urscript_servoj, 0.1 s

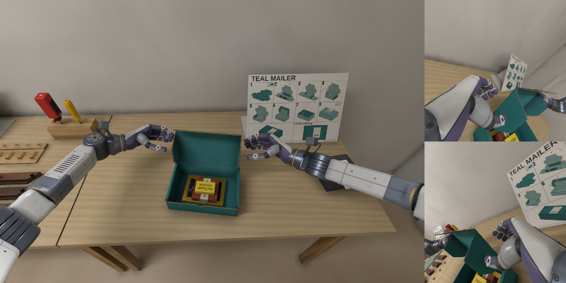R joints 52 51 -86 83 20 22 123, 585 -126 172, -3 96 -26, 100 3 0, 48, tips 15 15 125, 21 78 125, 4 78 125, -12 79 122, -28 81 109. L joints 38 36 -43 59 135 -54 -16, 617 161 171, -23 -93 -27, -97 24 0, 49, tips 16 -15 124, 21 -78 125, 4 -78 126, -12 -79 121, -28 -81 109. Torso joints 756. Base. Head 0 48. Camera 129 0 716, 67 0 -74, 0 -100 0
servoj([0.9111, 0.8841, -1.5091, 1.4513, 0.3451, 0.3810, 2.1468]) # right
rq_move(127) # right
set_thumb([0.015, 0.015, 0.125]) # right
set_index([0.021, 0.078, 0.125]) # right
set_middle([0.004, 0.078, 0.125]) # right
set_ring([-0.012, 0.079, 0.122]) # right
set_little([-0.028, 0.081, 0.109]) # right
servoj([0.6595, 0.6251, -0.7547, 1.0295, 2.3522, -0.9476, -0.2878]) # left
rq_move(125) # left
set_thumb([0.016, -0.015, 0.124]) # left
set_index([0.021, -0.078, 0.125]) # left
set_middle([0.004, -0.078, 0.126]) # left
set_ring([-0.012, -0.079, 0.121]) # left
set_little([-0.028, -0.081, 0.109]) # left
set_torso([0.756])
set_base([0.000, 0.000, 0.0000])
set_head([0.0025, 0.8384])

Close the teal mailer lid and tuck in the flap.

servoj([1.1374, 0.9645, -1.6767, 1.6296, 0.2754, 0.1693, 2.2441]) # right
set_index([0.021, 0.079, 0.125]) # right
servoj([0.7716, 0.5936, -0.8067, 0.9066, 2.2740, -1.0922, -0.3656]) # left
set_thumb([0.015, -0.015, 0.124]) # left
set_middle([0.004, -0.079, 0.126]) # left
set_base([0.000, 0.000, -0.0001])
